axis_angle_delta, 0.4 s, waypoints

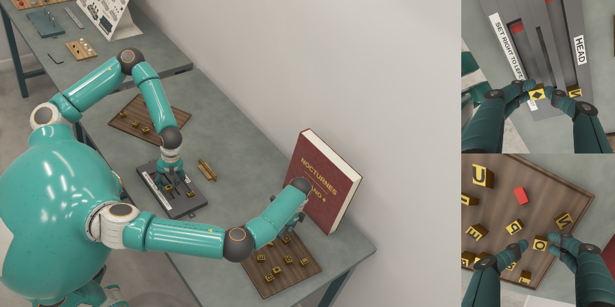R 590 -412 54, 0 0 -100, 95 32 0, 31, tips 0 -24 145, 12 24 147, -12 24 146. L 356 -43 68, 0 1 -100, 92 -40 0, 15, tips 0 17 144, 12 -11 145, -12 -19 147. Base. Camera -229 -929 1336, 49 51 -71, 79 -59 12

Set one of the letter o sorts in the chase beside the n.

right position: 0.5 -0.6 -0.2; rotation: -0.74 -0.63 0.22 0.4; gripper: 3.1; thumb: 0.0 0.0 0.0; index: 0.0 0.0 0.0; middle: 0.0 0.0 0.0
left position: -0.5 -1.0 -0.1; rotation: -0.13 0.09 0.99 2.5; gripper: 0.0; thumb: 0.0 -0.6 -0.2; index: 0.0 0.0 0.0; middle: 0.0 0.8 -0.2
base: 0.0 0.0 0.0
